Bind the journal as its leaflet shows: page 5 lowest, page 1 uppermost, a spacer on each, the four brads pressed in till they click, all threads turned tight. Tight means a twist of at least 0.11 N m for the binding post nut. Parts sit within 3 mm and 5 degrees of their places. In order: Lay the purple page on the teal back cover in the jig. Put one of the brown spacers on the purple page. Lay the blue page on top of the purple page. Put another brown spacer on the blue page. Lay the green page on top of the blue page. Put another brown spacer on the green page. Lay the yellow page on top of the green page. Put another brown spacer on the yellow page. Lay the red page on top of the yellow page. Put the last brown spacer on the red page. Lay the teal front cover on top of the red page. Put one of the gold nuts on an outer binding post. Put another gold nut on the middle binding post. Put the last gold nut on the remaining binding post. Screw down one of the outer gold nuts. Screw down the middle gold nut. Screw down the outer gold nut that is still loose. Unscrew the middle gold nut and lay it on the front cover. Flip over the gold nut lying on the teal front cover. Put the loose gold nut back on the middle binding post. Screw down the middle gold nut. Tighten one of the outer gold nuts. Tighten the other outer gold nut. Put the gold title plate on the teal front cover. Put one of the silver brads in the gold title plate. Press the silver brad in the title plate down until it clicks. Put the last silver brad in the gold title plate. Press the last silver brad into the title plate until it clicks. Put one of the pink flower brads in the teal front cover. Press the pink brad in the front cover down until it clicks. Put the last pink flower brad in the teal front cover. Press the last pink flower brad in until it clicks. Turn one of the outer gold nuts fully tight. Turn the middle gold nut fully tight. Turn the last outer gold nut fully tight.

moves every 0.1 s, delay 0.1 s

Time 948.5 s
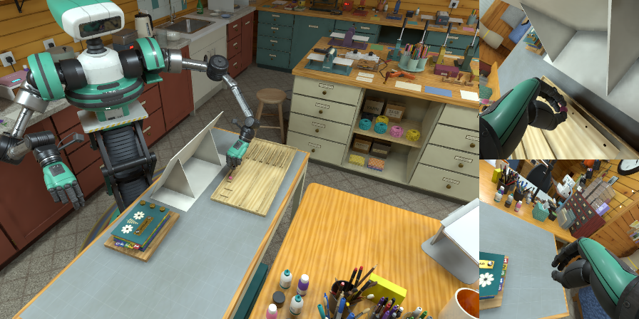C538 R377674421517597480564474427004t515537624i523556626m506556626r490540566l479539560e287673485 L494725533501600500571499570006t515464624i524442626m506446625r490458557l479460552e475640609

L488456467504498494500
L487458463504497494500
L486460461503497494500e504490484
L484462460503496493500
L482464459502496493500
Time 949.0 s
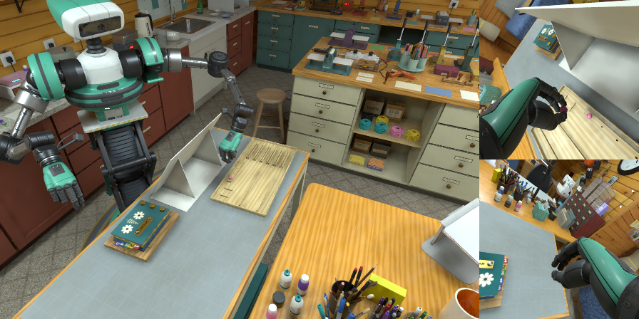C538 R377674421517597480564474427004t515537624i523556626m506556626r490540566l479539560e287672485 L489705519510599506568488572006t515464624i525442626m506446625r490458556l478459551e476635607

L480468458502495493500
L479469456500494493500
L477471456500493494500
L475473456499493494500
L473475456498492495500
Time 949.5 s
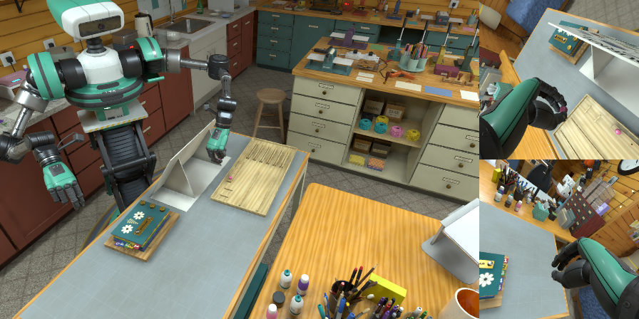C538 R377674421517597480564474427004t515537624i523556626m506556626r490540566l479539560e287672485 L479687496522597511558478578006t515464624i525442626m506446625r490458556l478459551e478632592

L471477456496491495500e496490464
L469480457495490496500e494490464
L467484458494489497500e492492464
L464487459493489499500e490495465
L460492461492488500500e489496467
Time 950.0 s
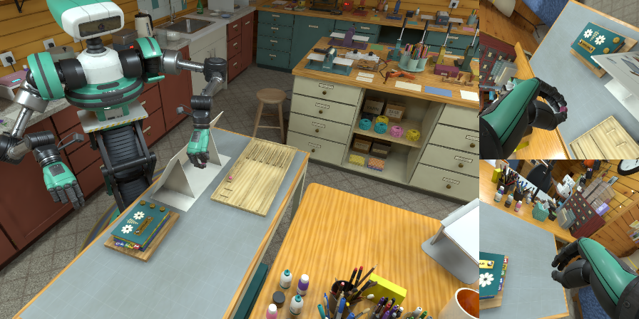C538 R377673421517597480564474427004t515537624i523556626m506556626r490540566l479539560e287672485 L464676474527596509543480588006t515464624i525442626m506446625r490458556l478459551e475629574

L457498464491487501500e489498472
L455504467491487503500e488503474
L454509471491488504500e487506475
L453517477491489506500e487508477
L453525483492490507500
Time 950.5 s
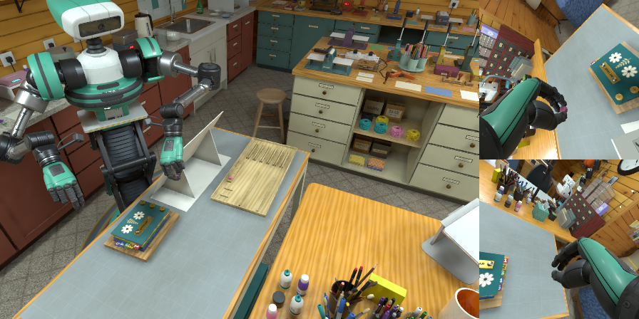C538 R377673421517597480564474427004t515537624i523556626m506556626r490540566l479539560e287672485 L443677456522597501523493597006t515464624i525442626m506446625r490458556l478459551e470630559

L454530487494491507500
L456534491496493507500
L458538495498495507500
L462541498499497508500
L465544501500498507500
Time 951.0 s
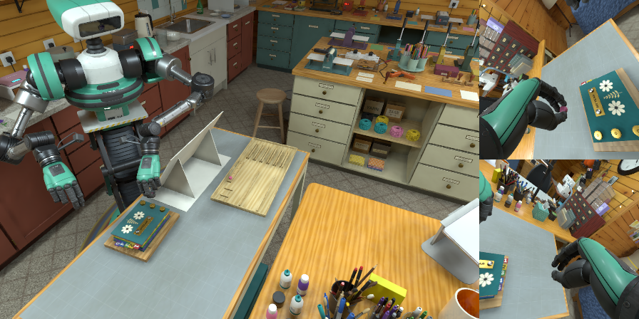C538 R377674421517597480564474427004t515537624i523556626m506556626r490540566l479539560e287672485 L420693451510599496511502599006t515464624i525442626m506446625r490458556l478459551e463639550

L469548502501499506500e485520491
L471550503503500505500
L474551503503501505500
L481542503502501503500
L491523502
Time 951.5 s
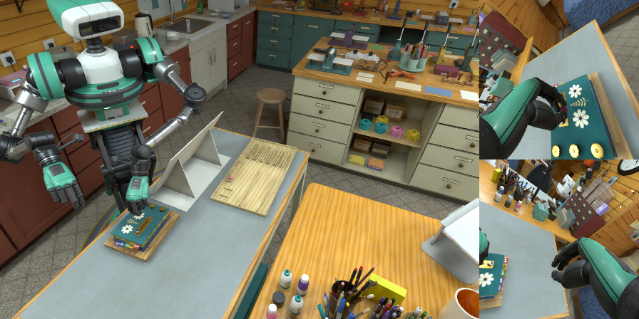C538 R377674421517597480564474427004t515537624i523556626m506556626r490540566l479539560e287672485 L405717452500600500510500600006t515464624i525442626m506446625r490458556l478459551e455650546

hold
hold
hold
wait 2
L500500500
hold
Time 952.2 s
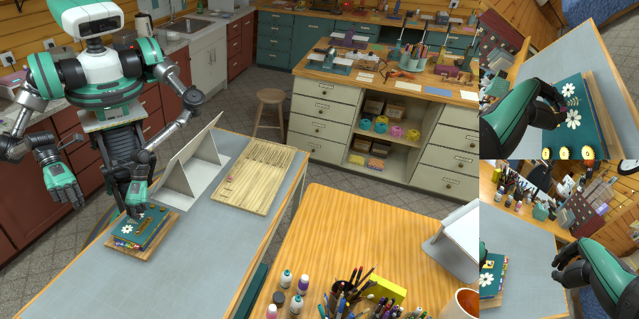C538 R377674421517597480564474427004t515537624i523556626m506556626r490540566l479539560e287672485 L404720452500600500510500599006t515464624i525442626m506446625r490458556l478459551e453653545

hold
hold
L500503508500500502500t502483494i497512496m500506497r500499500l500499500
L500504516501500503500t503482493
L500506515i497513495m500507496
L500507508500500501500
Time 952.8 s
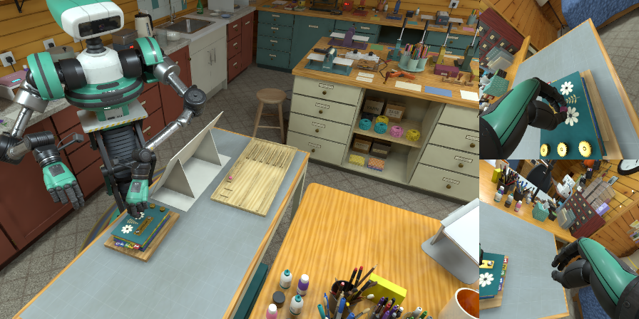C538 R377674421517597480564474427004t515537624i523556626m506556626r490540566l479539560e287672485 L403720455498600501510500599005t515464624i524442626m506446625r490457556l478458551e454654548

L499508502
L499507500
L500506500
L500505500
L500504501
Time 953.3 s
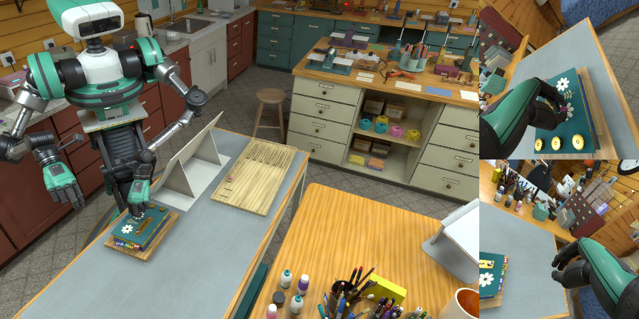C538 R377674421517597480564474427004t515537624i523556626m506556626r490540566l479539560e287672485 L403723457497600501510500599005t516464624i525443626m506446624r490457556l478458551e455655549

hold
hold
hold
L500501500
Lt501486495i497510496m500504498
Lt500495499i499503499m500502500
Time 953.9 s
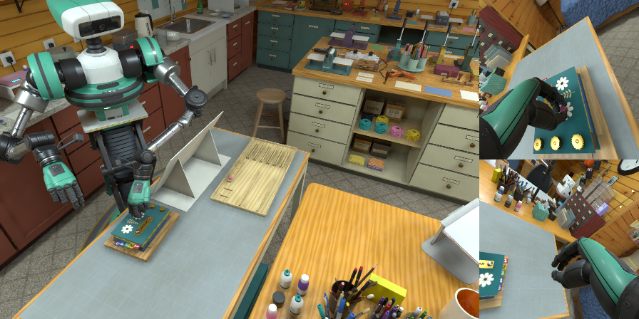C538 R377674421517597480564474427004t515537624i523556626m506556626r490540566l479539560e287672485 L403723457497600501510500599005t516464624i525442626m506446624r490457556l478458551e455656549

Lt500501500i500499500m500499500
Lt500501500i500499500m500499500
Lt500501500i500498500m500498500
Lt500502500i500498500m500497500
Lt500505500i500494500m500492500r500501501l500501501
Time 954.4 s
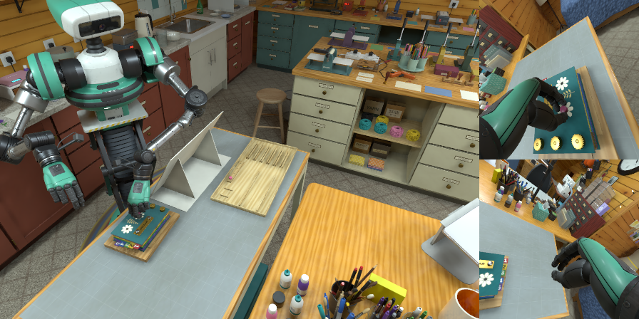C538 R377674421517597480564474427004t515537624i523556626m506556626r490540566l479539560e287672485 L403723457497600501510500599010t516466624i525440626m506444625r490457556l478458551e455656549

Li499496499m500492500r500500503l500500503
Lt500502500r500501504l500501504
Li499500500r500501503l501502506
L500500500r500503504l501502504
L499495500i500501500r500502504l500500502
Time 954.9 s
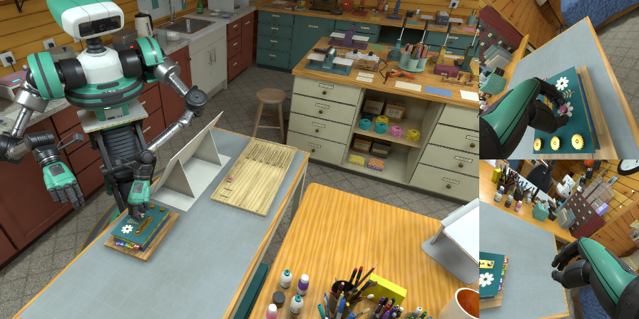C538 R377674421517597480564474427004t515537624i523556626m506556626r490540566l479539560e287672485 L403723457497600501510500599020t515471624i524435625m506436625r490458560l478459556e455656549

L498490500r500502503l500500502
L498491500r500500502
Lr500500502l501501502
hold
Lr500499501
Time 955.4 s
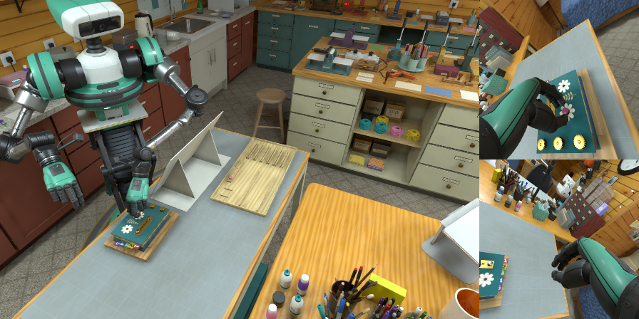C538 R377674421517597480564474427004t515537624i523556626m506556626r490540566l479539560e287672485 L403720457497600501510500599020t515470624i524436625m506436625r490460565l479461560e455655549

hold
L500501497498500500500e502497499
L499500491493500501500e501500500
L498501489491500501500
L499503491493500501500
L500507496
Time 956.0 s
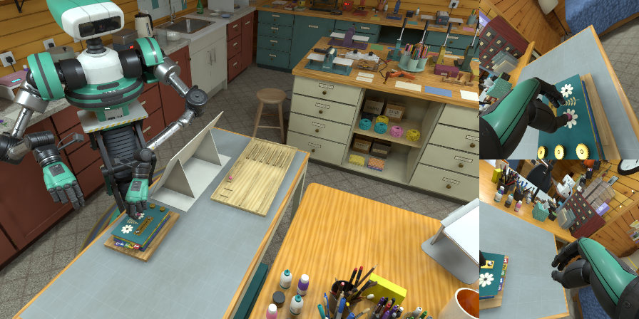C538 R377673421517597480564474427004t515537624i523556626m506556626r490540566l479539560e287672485 L402720454497600492510508599020t515470624i524436625m506436625r490460566l479461560e455655549

L500508498
L500510500
L500514500t500499500
L500517500
L500519500
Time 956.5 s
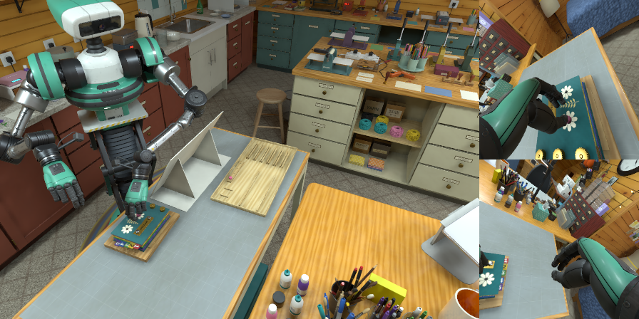C538 R377673422517597480564474428004t515537624i523556626m506556626r490540566l479539560e287672485 L402721453496599490510510599020t514471624i524436625m506436625r490460566l479461560e454657549

L501520500
hold
Lt504498500
Lt505499501
hold
Lt505498501
Lt506498501
L502519500
L502513500t507498501
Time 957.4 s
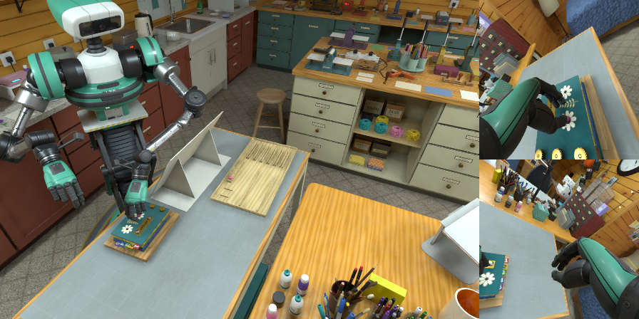C538 R377673422517597480564474428004t515537624i523556626m506556626r490540566l479539560e287672485 L402721453496600491510509599020t513471624i524436625m506436625r490460566l479461560e454657549

L502507500
L502502500500500500500t507499501
L501498503502500500500
L501498508505500500500t504500500
L501499512508500499500t499501500
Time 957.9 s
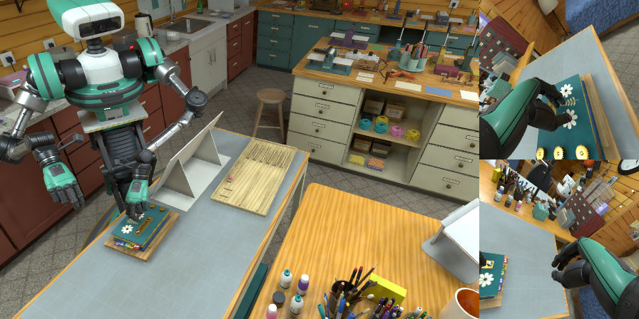C538 R377674421517597480564474427004t515537624i523556626m506556626r490540566l479539560e287673485 L402720454497600494510507599018t520469625i524436625m506436625r490460566l479461560e455656549

L501501510t496501499
L500501504503500500500t496501499
hold
hold
L500501500t499500500
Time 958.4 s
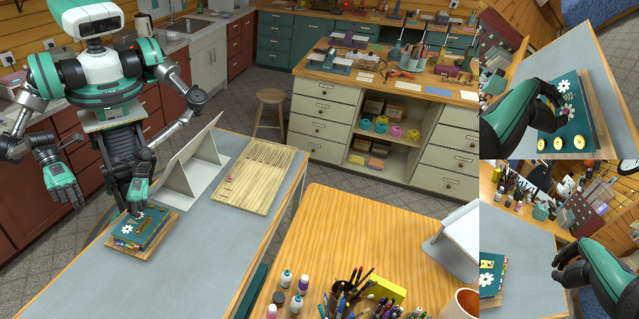C538 R377673421517597480564474427004t515537624i523556626m506556626r490540566l479539560e287672485 L403720457497600501510500599019t516470624i524436625m506436625r490460566l479461560e455654549

L500503501t499501500i500499500
L500507501
L500510500e499499498
L500510500
L500507500
L500505500
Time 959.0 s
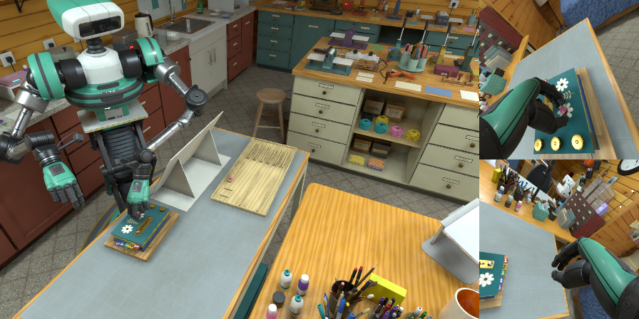C538 R377673421517597480564474427004t515537624i523556626m506556626r490540566l479539560e287672485 L403722457497600501510500599021t515471624i524435625m506436625r490460566l479461560e455655549

hold
hold
Lt500496500i500505500m500504500
hold
Lt500496500i500505500m500504500
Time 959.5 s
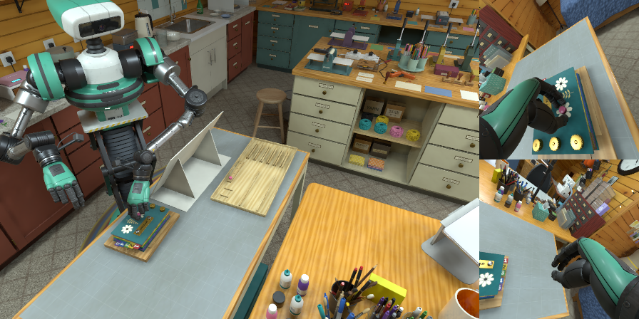C538 R377673421517597480564474427004t515537624i523556626m506556626r490540566l479539560e287672485 L403724457497600501510500599017t515469624i524438625m506438625r490460566l479461560e455655549

Lt500496500i500505500m500504500
Li500505500m500504500
Lt500499500i500506499m500504500
Lt500498499i499502499m500500499l500500499
Lm500500499r500500499
Ll500500498
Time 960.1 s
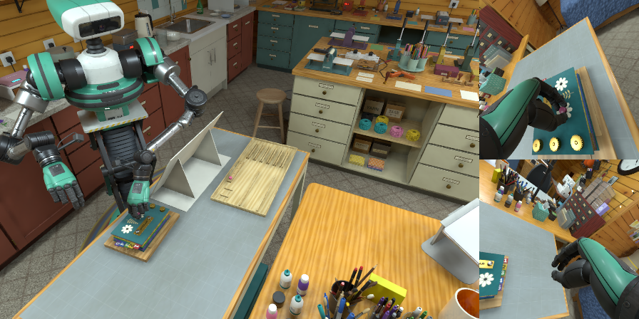C538 R377674421517597480564474427004t515537624i523556626m506556626r490540566l479539560e287672485 L403724457497600501510500599010t515467624i524443626m506442625r490460566l479461560e455655549

Lr500500498
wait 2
L500500500
L500498500
hold
L500498500l500500499
L500499500
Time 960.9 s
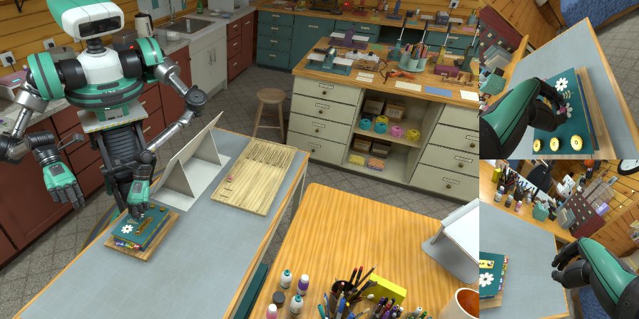C538 R377674421517597480564474427004t515537624i523556626m506556626r490540566l479539560e287672485 L403723457497600501510500599009t515466624i524443625m506441625r490460564l479461558e455655549

Lt500499500
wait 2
Lm500499500
Lt500503500i500496500m500497500r500500501l500500501
Lt500505501i500493501m500494501r500500502l500500502
Lt500506501i500492501m500494501
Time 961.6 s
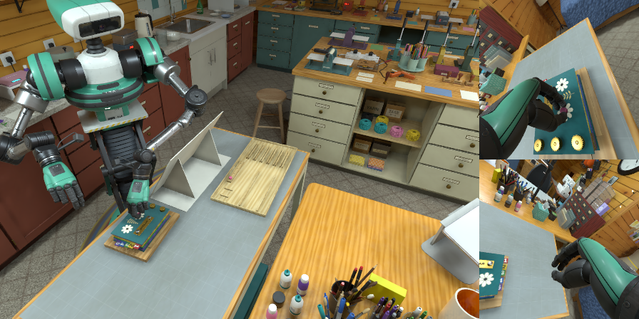C538 R377674421517597480564474427004t515537624i523556626m506556626r490540566l479539560e287672485 L403722457497600501510500599009t515466624i523443625m506441624r490460564l478461557e455655549

Li500495500r500500502
Lt500502500l501500501
hold
hold
L500491501t500501500i500499500m500499500
L501473501499501500500
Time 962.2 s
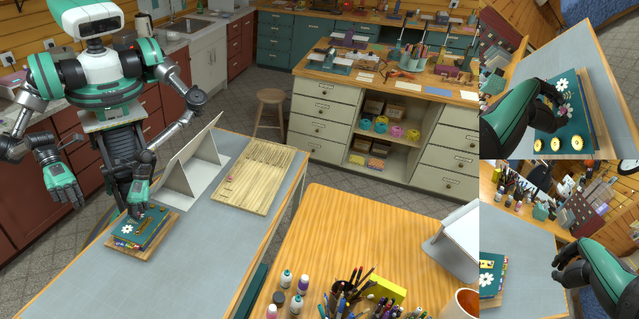C538 R377674421517597480564474427004t515537624i523556626m506556626r490540566l479539560e287672485 L403722457497600501510500599021t515471624i523435625m506435625r490460566l479461560e455655549

L502456502497503499500
L504448506494506498500e519475509
L506446510492508497500e522473514
L509446512491510497500e523473519
L511448513490511497500e522475522
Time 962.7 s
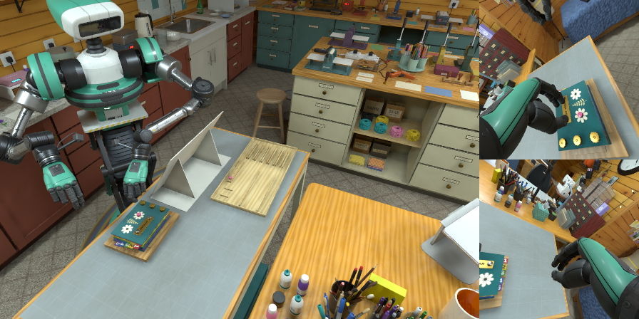C538 R377674421517597480564474427004t515537624i523556626m506556626r490540566l479539560e287672485 L405699460500600492519508598023t515472624i523434625m506434625r490460566l479461560e462646552

L516449514490512496500
L521453516491513494500
L528456518492514493500
L533461519493514493500
L539467520495513492500
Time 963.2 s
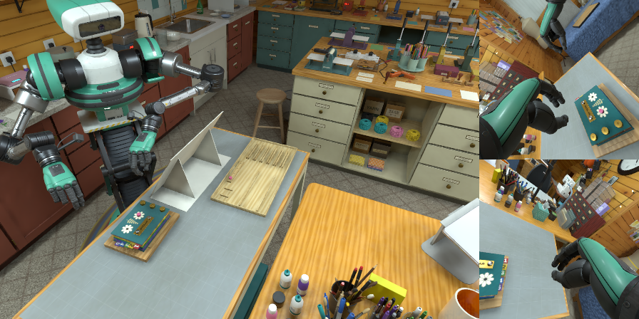C538 R377674421517597480564474427004t515537624i523556626m506556626r490540566l479539560e287672485 L415675467506597475541521589023t515472624i523434625m506434625r490460566l479461560e472635567

L543473521498512492500
L547479521501510492500
L549486521503509492500
L551492521504508492500
L552498522506508493500e502492525
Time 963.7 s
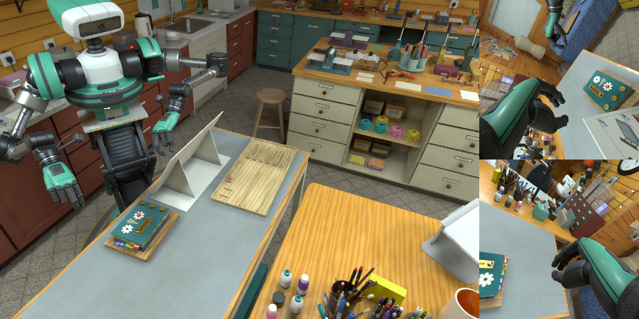C538 R377674421517597480564474427004t515537624i523556626m506556626r490540566l479539560e287672485 L435664476513595471558517580023t515472624i523434625m506434625r490460566l479461560e478627585

L551503522507507494500
L551508523508506494500
L549513524509505495500
L548518524509505496500
L545522524509505498500
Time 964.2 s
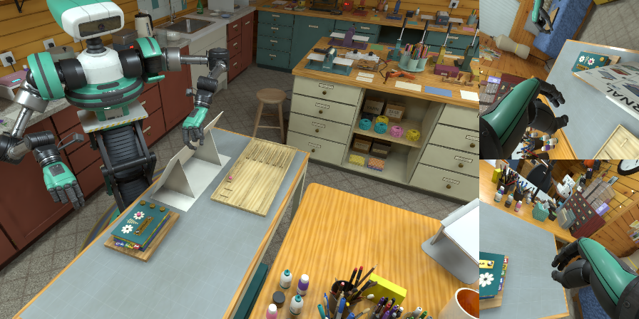C538 R377674421517597480564474427004t515537624i523556626m506556626r490540566l479539560e287672485 L462666489520596481569500573023t515472624i523434625m506434625r490460566l479461560e478626597

L542527525509505499500
L539531527509504500500
L535535528509504501500
L531538528508504502500e499504506
L526542527507504503500e499505505
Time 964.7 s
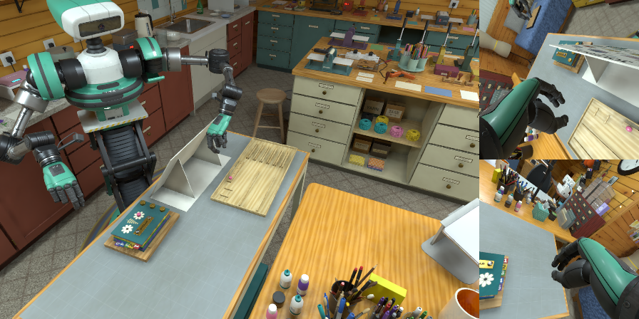C538 R377674421517597480564474427004t515537624i523556626m506556626r490540566l479539560e287672485 L482680503518598493574490566023t515472624i523434625m506434625r490460566l479461560e478629601

L522545527506504504500e499507504
L517548527505504506500e499509503
L513549526503504506500e499509502
L509551525502503506500
L505553523501503506500
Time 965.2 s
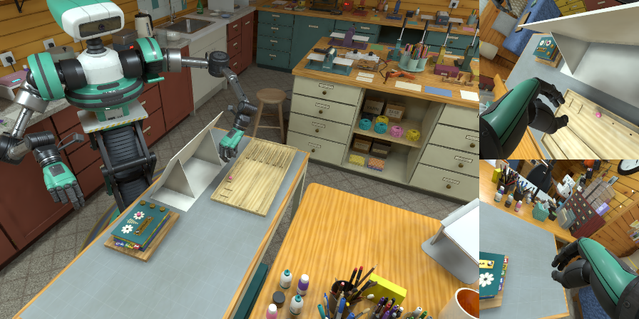C538 R377674421517597480564474427004t515537624i523556626m506556626r490540566l479539560e287673485 L491703517509600500579493560023t515472624i523434625m506434625r490460566l479461560e477633602

L502553521501503506500
L501554520500503506500
L501543515500503505500
L500523508
L500506501
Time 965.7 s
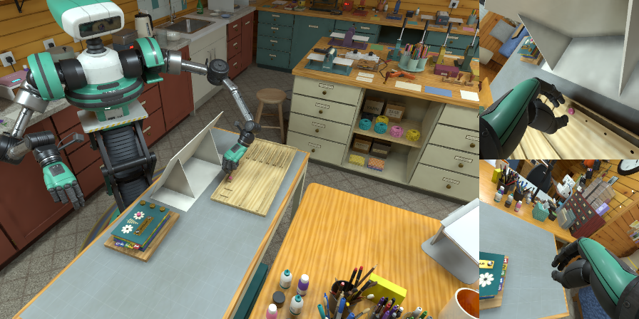C538 R377674421517597480564474427004t515537624i523556626m506556626r490540566l479539560e287672485 L492726526499600500583501556023t515472624i523434625m506434625r490460566l479461560e476642600

hold
hold
L498510500
L497519500500499499500
L497522500
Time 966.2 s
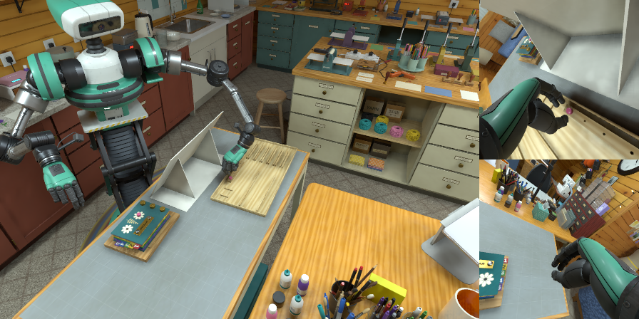C538 R377673421517597480564474427004t515537624i523556626m506556626r490540566l479539560e287672485 L491729526499600500583500556023t515472624i523434625m506434625r490460566l479461560e476643599

L498517500
L499514499
L499513500
Le500499498
L500504500
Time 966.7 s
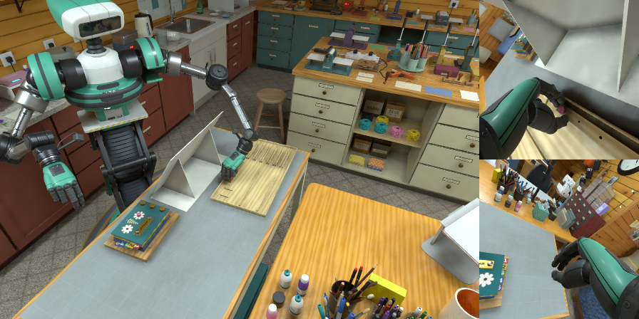C538 R377674421517597480564474427004t515537624i523556626m506556626r490540566l479539560e287672485 L490736526500600500582500557023t515472624i523435625m506434625r490460566l479461560e475646596

hold
Li501499500
Li501498501
Lt500494500i501503500m500505500
Li500504500
L500502501i500505500m500505500
